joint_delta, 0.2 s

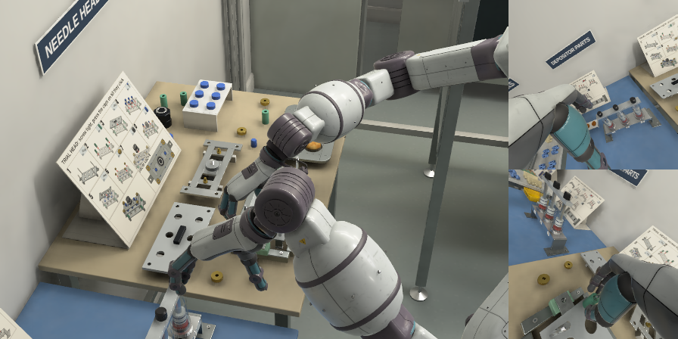R joints 59 38 -60 101 38 -66 36, 724 -85 88, 2 0 -100, 94 34 2, 28, tips 21 34 153, 34 82 154, 8 83 154. L joints 56 39 -12 104 40 -102 18, 728 367 361, 0 0 -100, -100 0 0, 119, tips 21 14 152, 30 -130 154, 6 -130 154. Torso joints 554. Base. Camera 586 1236 1349, 7 -77 -64, -100 -7 -3

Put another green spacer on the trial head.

R500500500500500500500507t500496500i500504500m501504500 B500500500
